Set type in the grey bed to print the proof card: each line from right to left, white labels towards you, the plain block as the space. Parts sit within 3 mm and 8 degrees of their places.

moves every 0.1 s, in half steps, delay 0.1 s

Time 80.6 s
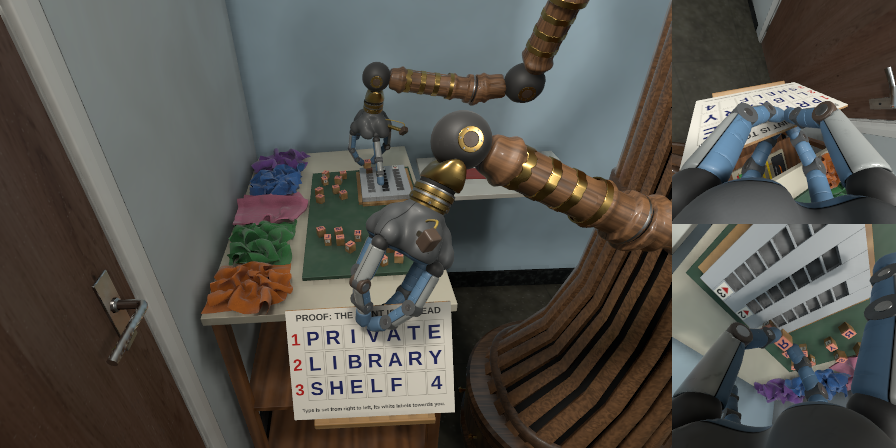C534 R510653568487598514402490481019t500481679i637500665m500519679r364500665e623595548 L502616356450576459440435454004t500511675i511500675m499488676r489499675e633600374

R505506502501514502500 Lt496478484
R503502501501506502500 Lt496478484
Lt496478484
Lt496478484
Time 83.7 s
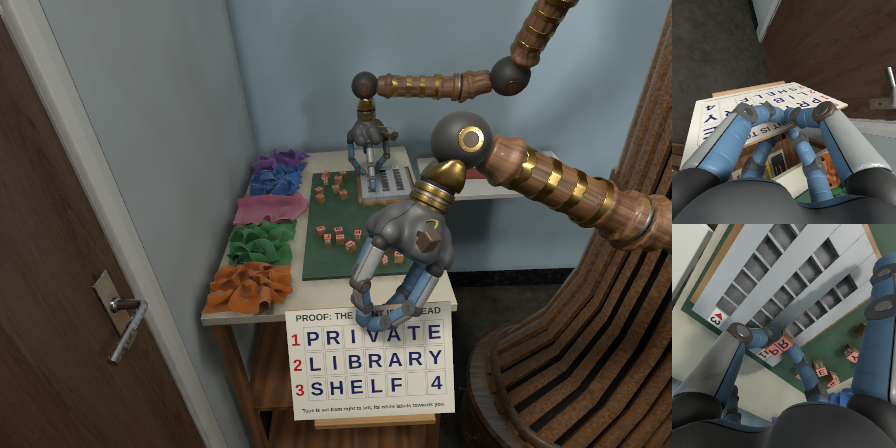C534 R511663570501600499400501497019t500481679i637500665m500519679r364500665e614590556 L502616356450576459440435454004t500511675i511500675m499488676r489499675e633600374

Rt500499500m500501500 Lt495478484
Rt500499500m500502500 Lt495478484
Rt500498500m500502500 Lt495478484
Rt500497500m500503500 Lt495478484
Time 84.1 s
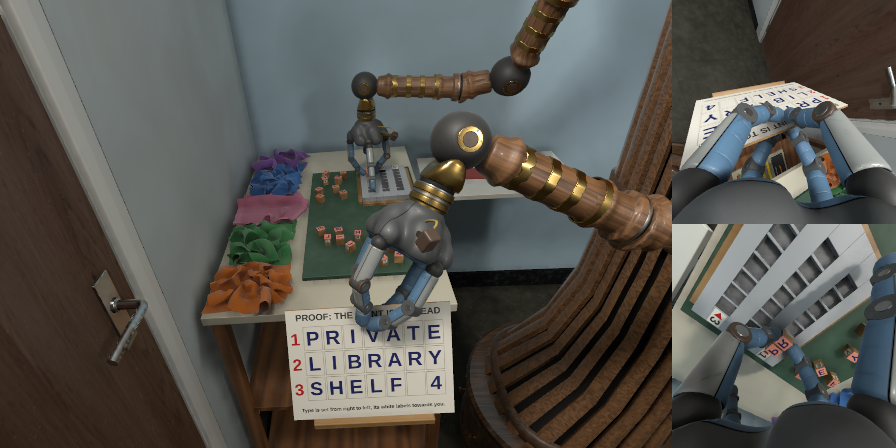C534 R511663570501600499400501497021t500480679i637500665m500520679r364500665e614590556 L501616356450576459440435454004t500511675i511500675m499488676r489499675e633600374

Ri503500498m500504500r497500498 Lt495478484
Ri506500495m500503500r494500496 Lt495478484
Ri507500494m500501500r493500495 Lt495478484
R502490499r494500495 Lt495478484
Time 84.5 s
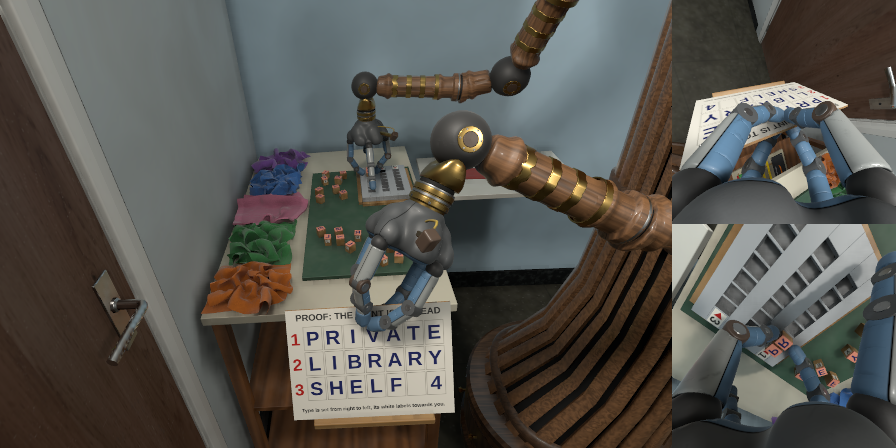C534 R511663570501600499400501497028t500477679i640500663m500524679r359500662e614590556 L501616356450576459440435454004t500511675i511500675m499488676r489499675e633600374

R504480498i505500496 Lt495478484
R504470498r497500498 Lt495478484
R500464500500502500500i505500496 Lt495478484
R490468502500518500500e485490516 Lt495478484
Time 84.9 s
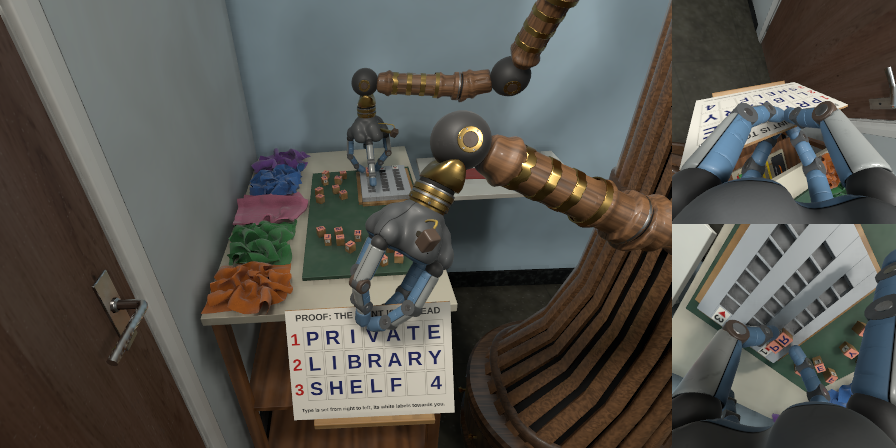C534 R511660570501600499400501497028t500477679i643500660m500524679r355500658e614590556 L501616356450576459440435454004t500511675i511500675m499488676r489499675e633600374

R478474505500538500500 Lt495478484
R463486510502564499500 Lt495478484
R449494512502586499500i502500498 Lt495478484
R443498515503594501500e438478504 Lt495478484m515538466
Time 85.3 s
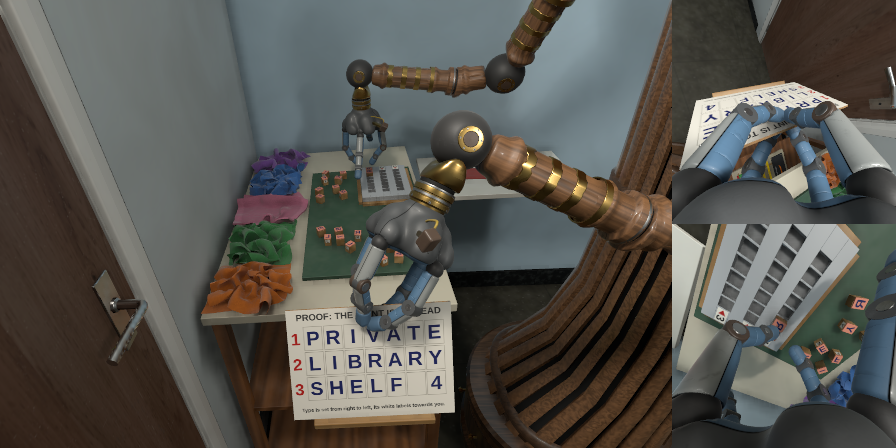C534 R506655572501600499404501526028t500477679i644500659m500524679r354500658e609588558 L502615356450576459440435454004t500511675i511500675m499488676r489499675e633600374

R441498516503596501500e440476503 Lt495478484
R443496515502598504500e440476499 Lt495478484
R445498514502596504500e441476496 Lt495478484
R444504517502596504500e437474496 Lt495478484
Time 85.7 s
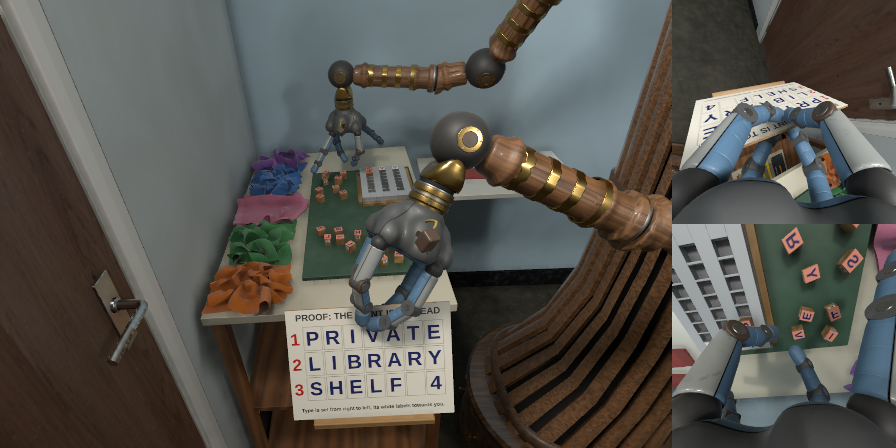C534 R493655575502600499446501584028t500477679i644500659m500524679r354500658e595583558 L501616356450576459440435454004t500511675i511500675m499488676r489499675e633600374

R444510517501596502500e435470492 Lt495478484
R444514517503594503500e434466490 Lt495478484
R449518514503588503500e439466490 Lt495478484
R465516509502564504500 Lt495478484
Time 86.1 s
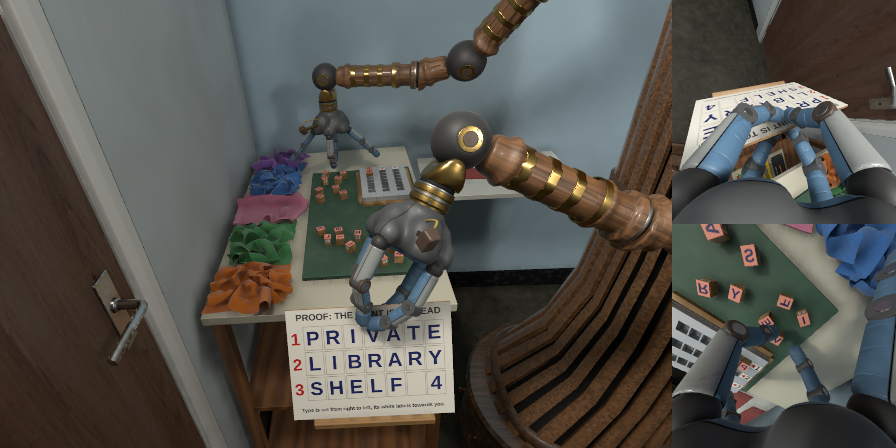C534 R480657579501600499517500599028t500477679i644500659m500524679r354500658e581576557 L501616356450576459440435454004t500511675i511500675m499488676r489499675e633600374

R481510506501536502500 Lt495478484
R494504505501516502500 Lt495478484
R501500502501506502500 Lt495478484
Lt495478484
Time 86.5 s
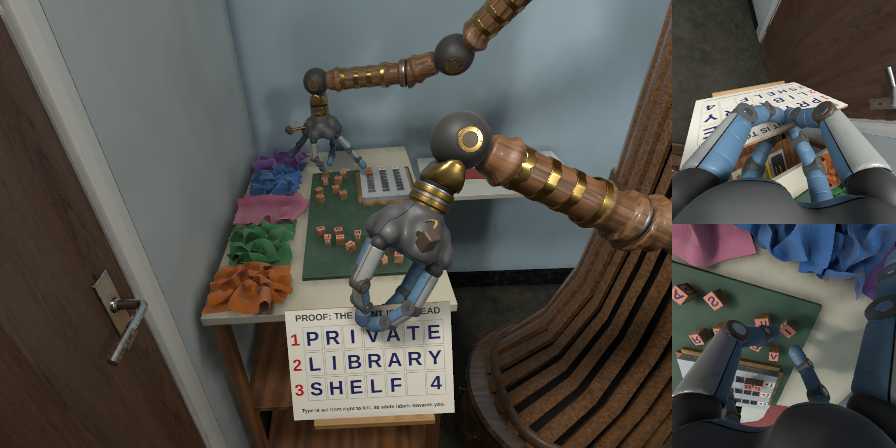C534 R474660580501600499549500587028t500477679i644500659m500524679r354500658e573572555 L501616356450576459440435454004t500511675i511500675m499488676r489499675e633600374

R502498499 Lt495478484
Lt495478484r533513473
Lt495478484
R502500499 Lt495478484
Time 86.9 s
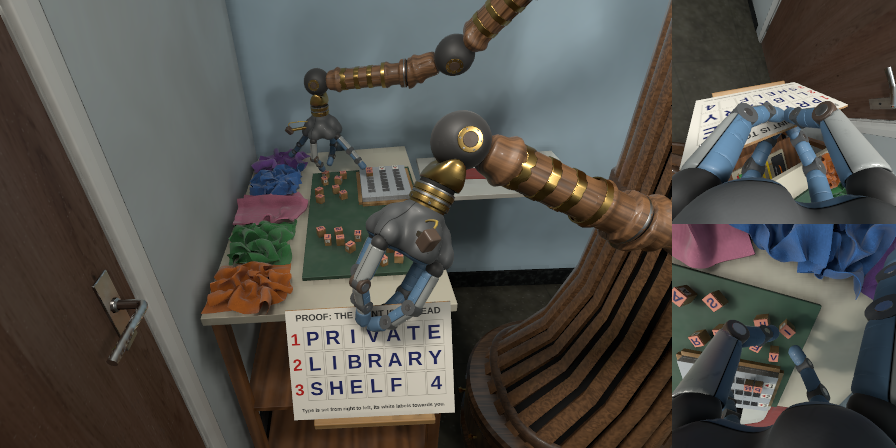C534 R474661580501600500549500587028t500477679i644500659m500524679r354500658e574572555 L501616356450576459440435454004t500511675i511500675m499488676r489499675e633600374

R497508503501500502500 Lt495478484
R492518506 Lt495478484
R494520505 Lt495478484
R499518503 Lt495478484
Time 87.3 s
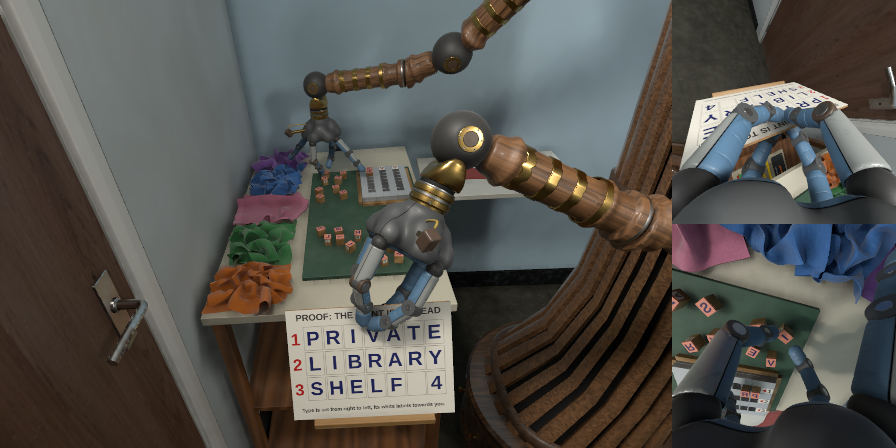C534 R473664581500600500549500587028t500477679i644500659m500524679r354500658e572571555 L502616356450576459440435454004t500511675i511500675m499488676r489499675e633600374

R502516499 Lt495478484
R503510497 Lt495478484
Lt495478484
Lt495478484
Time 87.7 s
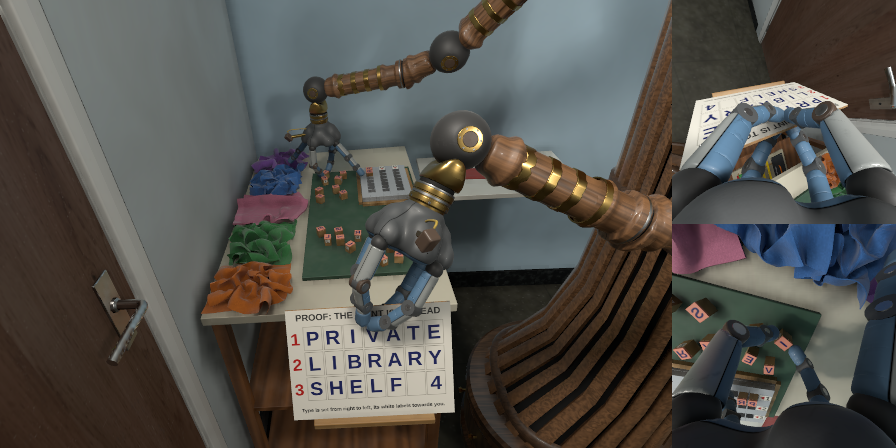C534 R472667582500600500549500587028t500477679i644500659m500524679r354500658e570570555 L501616356450576459440435454004t500511675i511500675m499488676r489499675e633600374

R503498501 Lt495478484
Lt495478484
Lt495478484
Rt500503500i502500498m500496500 Lt495478484
Rt500505500m500494500 Lt495478484
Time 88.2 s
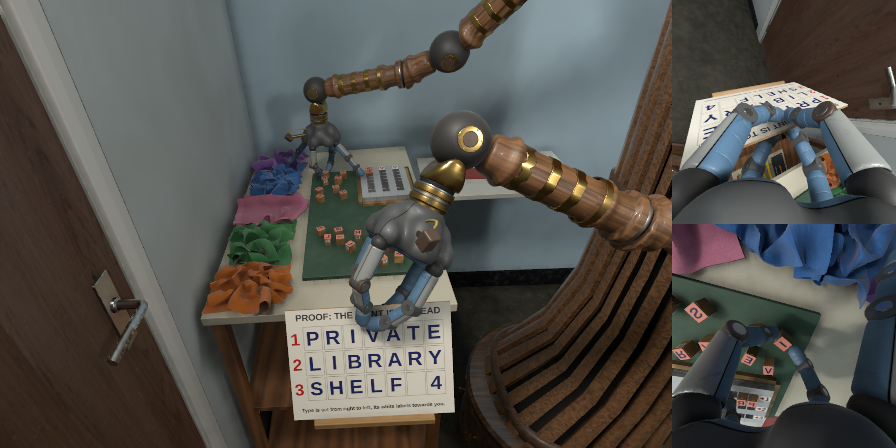C534 R472667582500600500549500587027t500477679i644500660m500524679r354500658e570570555 L501616356450576459440435454004t500511675i511500675m499488676r489499675e633600374

Rt500505500 Lt495478484
Rt500505500m500494499 Lt495478484
Rt500502499m500496498 Lt495478484
Ri501500499m500496497r504500503 Lt495478484
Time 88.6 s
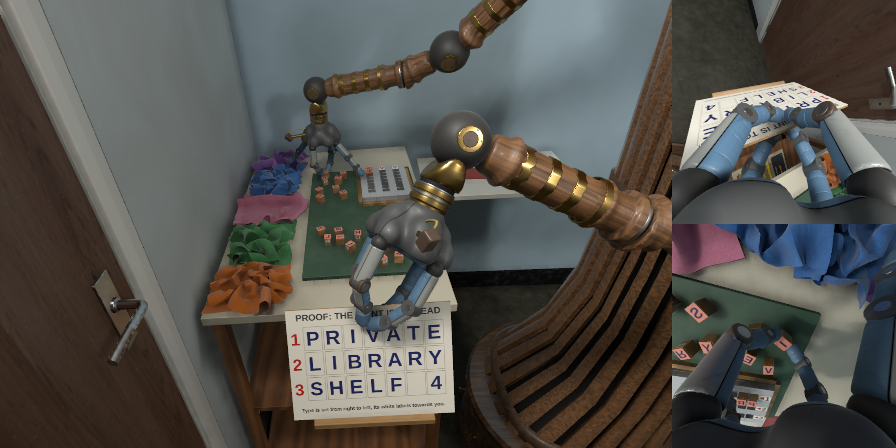C534 R472667582500600500549500587019t500481680i643500660m500519680r354500658e570570555 L501616356450576459440435454004t500511675i511500675m499488676r489499675e633600374

R504496498i499500500r505500504 Lt495478484
R504486498i499500501r506500505 Lt495478484
R504476498m500497499r505500504 Lt495478484
R501464497 Lt495478484m516538466
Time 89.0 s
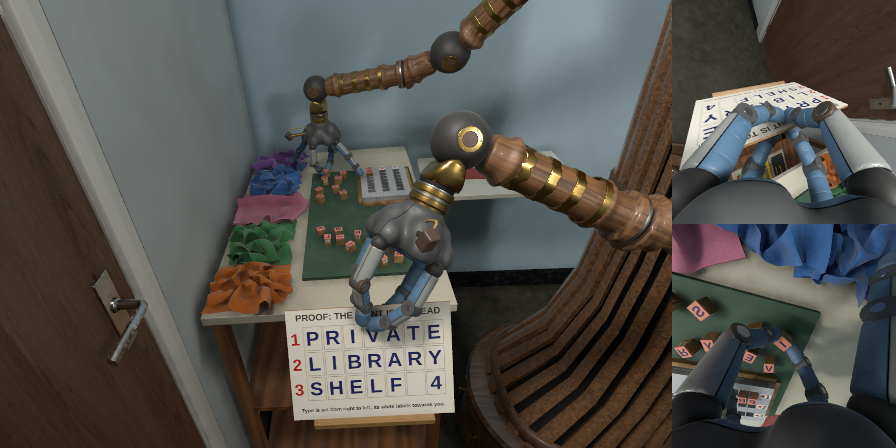C534 R473666582500600500549500587019t500480679i639500663m500519679r360500662e571570555 L501616356450576459440435454004t500511675i511500675m499488676r489499675e633600374

R503458497502496499500 Lt495478484
R513458494503482501500 Lt495478484
R527464488503464503500i499500500r501500501 Lt495478484i466482471
R546466479505436502500e562538507 Lt495478484
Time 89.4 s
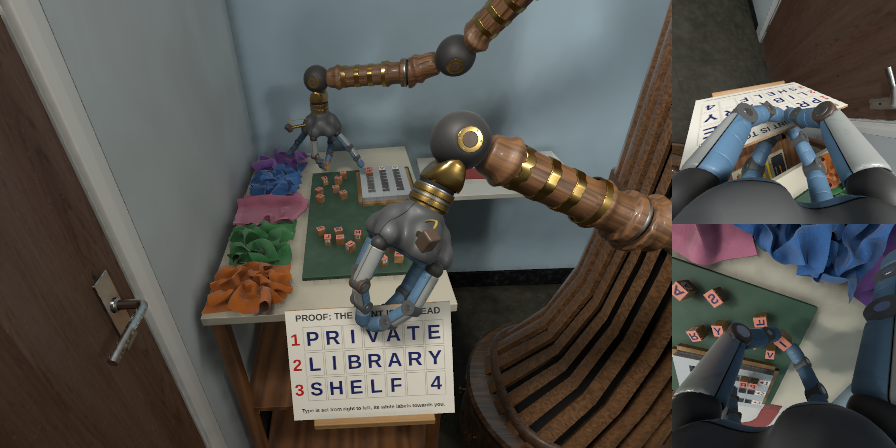C534 R474657581499600501541499591019t500480679i641500662m500519679r362500664e574573555 L501616356450576459439435454004t500511675i511500675m500488676r489499675e633600374

R560470473508414503500e577544505 Lt495478484
R567480469510404502500i497500502e580544497 Lt495478484
R568492467511404500500e575540490 Lt495478484
R567498468512404497500e570536486 Lt495478484
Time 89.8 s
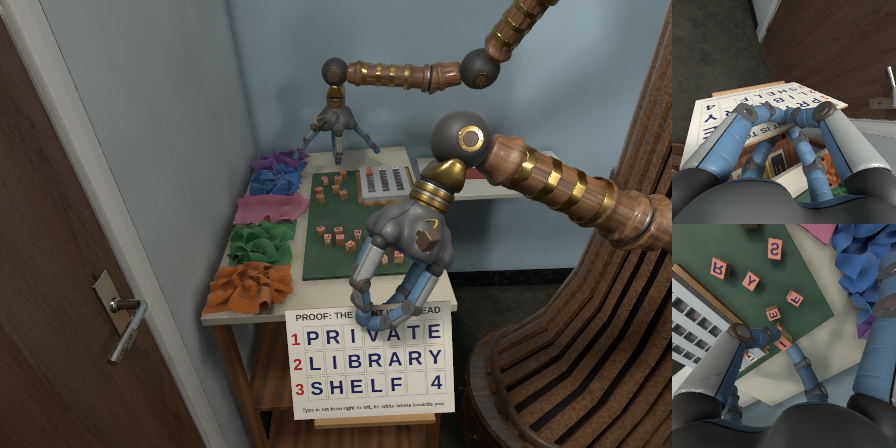C534 R486652576493600506478493597019t500480679i639500663m500519679r363500665e592583555 L502615356450576459440435454004t500511675i511500675m499488676r489499675e633600374

R565500468514404496500e571532481 Lt495478484
R565502468515406495500e569530478 Lt495478484
R564502471515408495500e566528470 Lt495478484
R558508474515418493500e558524467 Lt495478484
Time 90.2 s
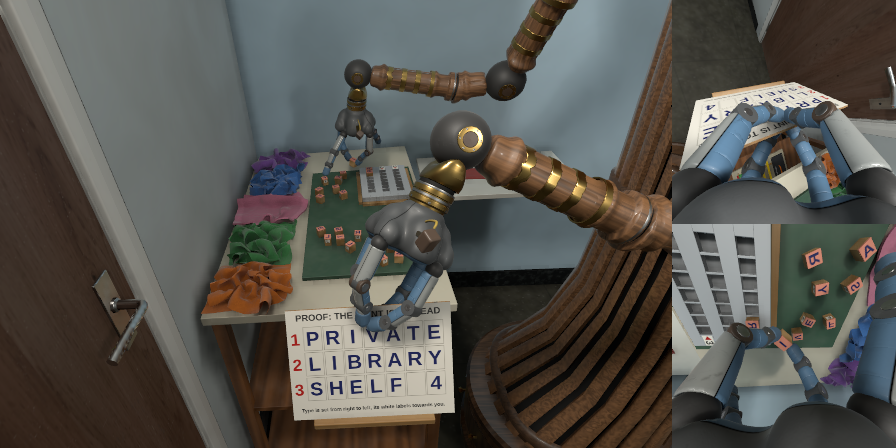C534 R500652569489599511419485557019t500480679i637500664m500519679r363500665e609591550 L501616356450576459439435453004t500511675i511500675m499488676r489499675e633600374

R553514476515428493500e550520464 Lt495478484
R545516478513438494500 Lt495478484
R532514483508456494500 Lt495478484
R520512491506472495500 Lt495478484
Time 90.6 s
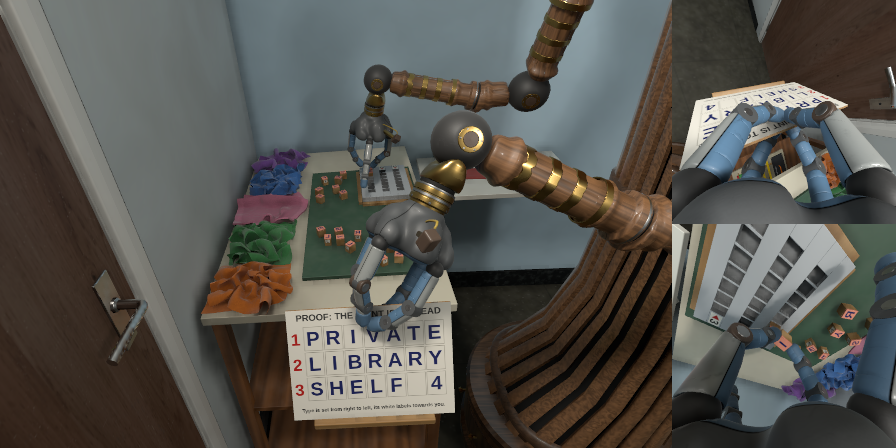C534 R510654564485598514402484507019t500480679i637500664m500519679r363500665e622597540 L502616356450576459440435453004t500511675i511500675m499488676r489499675e633600374

R512506497 Lt495478484
R505502498502496499500 Lt495478484
R504500498 Lt495478484
Lt495478484
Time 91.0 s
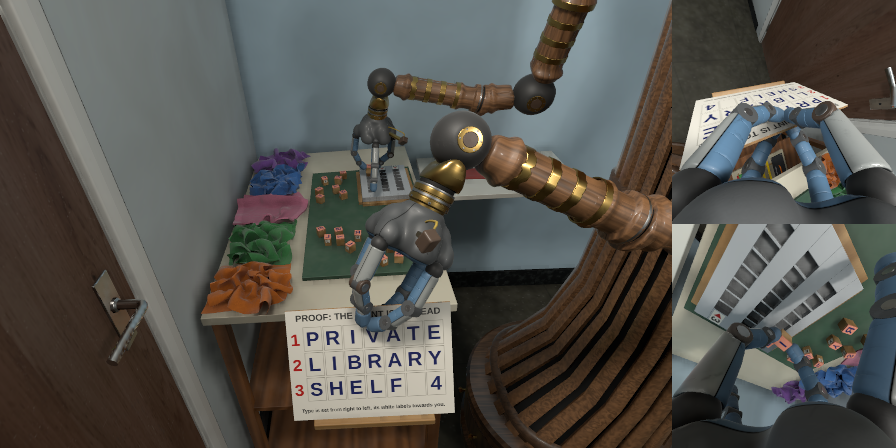C534 R512656563485598515401486497019t500480679i637500664m500519679r363500665e624598537 L501616356450576459440435453004t500511675i511500675m499488676r489499675e633600374

Lt495478484
Lt495478484
Lt495478484
Lt495478484
R502502499499500498500 Lt495478484
R500510500498502496500 Lt495478484
R501516502498502496500 Lt495478484
